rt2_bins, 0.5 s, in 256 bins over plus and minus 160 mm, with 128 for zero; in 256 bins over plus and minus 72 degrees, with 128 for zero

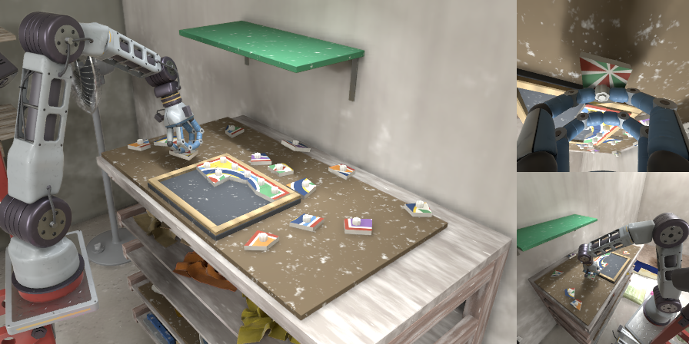R 773 193 72, 21 -31 -93, 81 59 -1, 14, tips 18 -15 131, 18 15 131, -18 6 130, -18 -6 130. Base. Camera 396 -1129 712, 37 80 -47, 91 -42 0

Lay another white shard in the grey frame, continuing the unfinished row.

0 148 85 146 128 128 175 255 128 131 126 128 124 126 128 124 125 128 132 126 128 128 128
